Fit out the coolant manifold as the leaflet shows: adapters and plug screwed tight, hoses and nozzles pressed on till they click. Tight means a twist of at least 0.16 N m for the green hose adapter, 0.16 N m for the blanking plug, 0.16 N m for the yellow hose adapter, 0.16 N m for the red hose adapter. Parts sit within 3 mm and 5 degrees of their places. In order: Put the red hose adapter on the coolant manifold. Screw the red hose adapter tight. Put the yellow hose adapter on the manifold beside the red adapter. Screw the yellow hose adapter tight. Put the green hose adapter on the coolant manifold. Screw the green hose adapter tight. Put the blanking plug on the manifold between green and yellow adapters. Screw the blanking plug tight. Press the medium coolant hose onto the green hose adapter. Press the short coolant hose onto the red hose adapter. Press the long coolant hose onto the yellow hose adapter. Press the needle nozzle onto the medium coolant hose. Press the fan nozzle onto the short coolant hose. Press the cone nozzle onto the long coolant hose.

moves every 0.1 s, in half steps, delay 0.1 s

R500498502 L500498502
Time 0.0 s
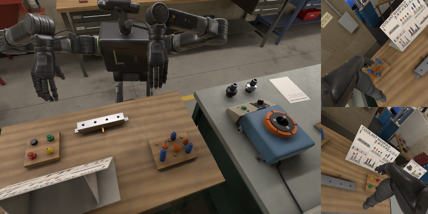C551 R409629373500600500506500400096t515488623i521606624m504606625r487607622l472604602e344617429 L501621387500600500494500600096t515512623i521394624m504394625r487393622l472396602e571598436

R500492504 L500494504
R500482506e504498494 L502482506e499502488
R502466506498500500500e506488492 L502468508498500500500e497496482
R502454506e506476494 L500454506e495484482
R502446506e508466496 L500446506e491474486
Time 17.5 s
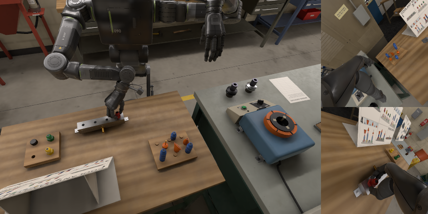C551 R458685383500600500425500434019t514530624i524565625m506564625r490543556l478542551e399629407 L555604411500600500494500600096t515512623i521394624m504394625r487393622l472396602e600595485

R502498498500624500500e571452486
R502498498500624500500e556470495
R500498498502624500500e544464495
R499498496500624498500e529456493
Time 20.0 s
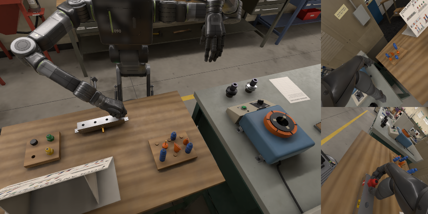C551 R457685382500600500600500509021t515528624i524565625m506563625r490543556l478542551e368617413 L555604411500600500494500600096t515512623i521394624m504394625r487393622l472396602e600595485

R498498502500490500500t500499500i500502500m500503500
R498498502500480500500t501499500i500503500m500503500
R498500500498446500500t501496499i500504500m500505500r500499502l500499502e533522488
R500500500500408500500t501495499i500504500m500505500r500499504l501497503
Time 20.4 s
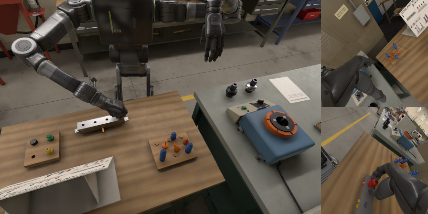C551 R458685382500600500599500516026t515526625i524567625m506566625r490543556l478542551e369618413 L555604411500600500494500600096t515512623i521394624m504394625r487393622l472396602e600595485

R500500500500384500500t500497500r500497505l501498505
R502496500500378500500r500499506l500499503
R500496500500378500500l500500502
R500496502500380502500r500501503l500500502
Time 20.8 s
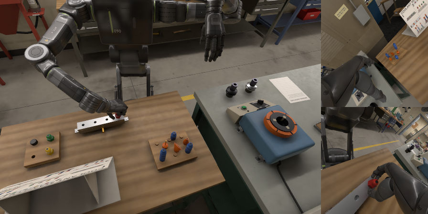C551 R458685382500600499566500575034t515522624i524571625m506571625r490540561l479539555e385621407 L555604411500600500494500600096t515512623i521394624m504394625r487393622l472396602e600595485

R498498500500378502500r500500502
R498498502498378502500r500500502
R498496500498378502500l500500502
R498496500498378502500
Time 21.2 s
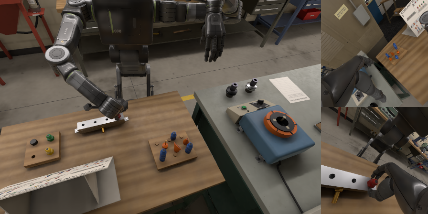C551 R458685382501600500491500600034t515522624i524571625m506571625r490540565l478539557e406619403 L555604411500600500494500600096t515512623i521394624m504394625r487393622l472396602e600595485

R496498501498380502500e552462495
R496498503498378500500l501500501e535444494
R496498503498378500500
R496496501498380502500
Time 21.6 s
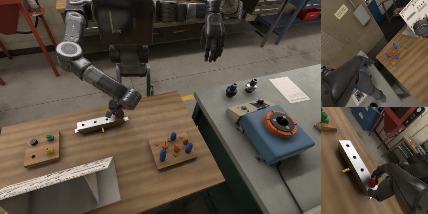C551 R458685382501600500421501561034t515522624i524571625m506571625r490541566l478539559e416612402 L555604411500600500494500600096t515512623i521394624m504394625r487393622l472396602e600595485

R498498502500380502500
R498498502500378500500
R496498503500380500500
R496498501500380500500e455462497
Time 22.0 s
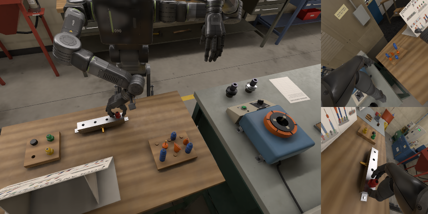C551 R458685382500600500401500483034t515522624i524571625m506571625r490541566l479539559e415603401 L555604411500600500494500600096t515512623i521394624m504394625r487393622l472396602e600595485

R496498503500380500500e431486500
R496498503500380500500e407510504
R496498501500382500500e398506509
R498498498500382500500
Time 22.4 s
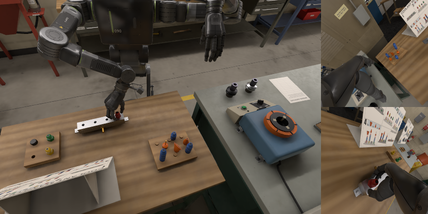C551 R458685383500600500445500416034t515522624i524571625m506571625r490541566l479539559e402599401 L555604411500600500494500600096t515512623i521394624m504394625r487393622l472396602e600595485

R498498500500382498500
R498498500500386498500
R496498501500406498500e423488525
R496498499500432498500e435510523
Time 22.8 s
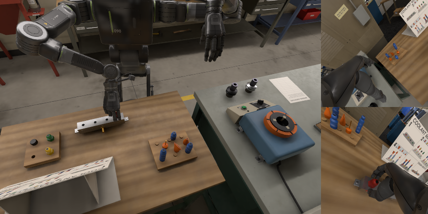C551 R458685383499600500522500402034t515522624i524571625m506571625r490541566l479539559e385595404 L555604411500600500494500600096t515512623i521394624m504394625r487393622l472396602e600595485

R498498498500466498500 Le500500500
hold
hold
hold
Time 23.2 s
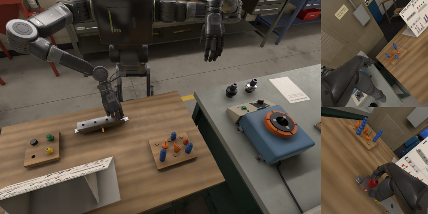C551 R458685383500600500551500414034t515522624i524571625m506571625r490541566l479539559e376596407 L555604411500600500494500600096t515512623i521394624m504394625r487393622l472396602e600595485

hold
hold
R496500501
R496502501
